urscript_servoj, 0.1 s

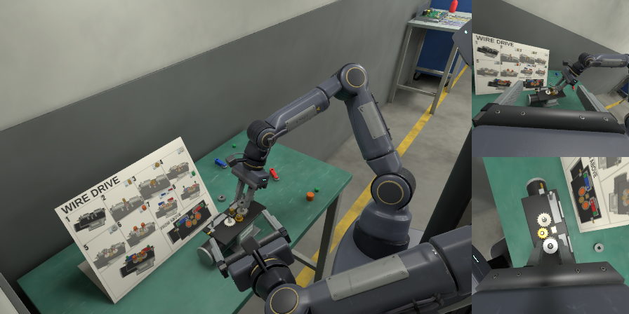R joints 12 34 45 99 142 -53 -15, 478 -40 948, 16 30 -94, 88 -47 0, 29. L joints 28 -18 -6 121 64 72 84, 371 235 1144, 65 -73 -21, -68 -69 26, 110. Torso joints 449. Base. Camera 196 664 1664, 32 -75 -59, -93 -38 -2
servoj([0.2101, 0.5979, 0.7882, 1.7300, 2.4802, -0.9312, -0.2598]) # right
rq_move(189) # right
servoj([0.4840, -0.3056, -0.1042, 2.1140, 1.1186, 1.2510, 1.4644]) # left
rq_move(0) # left
set_torso([0.449])
set_base([0.000, 0.000, 0.0000])

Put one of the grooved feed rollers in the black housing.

servoj([0.2085, 0.6104, 0.7771, 1.7420, 2.4652, -0.9099, -0.2509]) # right
rq_move(212) # right
set_base([0.000, 0.000, 0.0003])
